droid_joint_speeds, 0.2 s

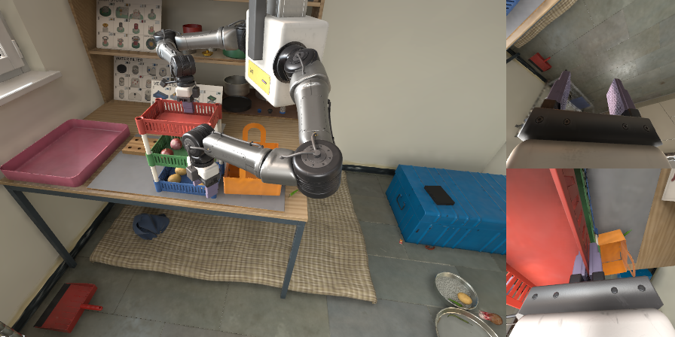R joints 82 33 -91 130 81 -90 -53, 357 -81 336, 0 1 -100, -49 -87 -1, 3. L joints 57 66 -74 124 71 -85 -103, 395 310 259, 0 0 -100, -34 94 0, 61. Torso joints 462. Base. Camera 496 896 813, -32 -70 -63, -92 38 4

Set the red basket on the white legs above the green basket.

[-0.03, -0.01, -0.03, -0.01, -0.05, 0.02, 0.00, 1.00, 0.00, 0.00, 0.00, 0.00, 0.00, 0.00, 0.00, 0.35, 0.000, 0.000, 0.000, 0.00]
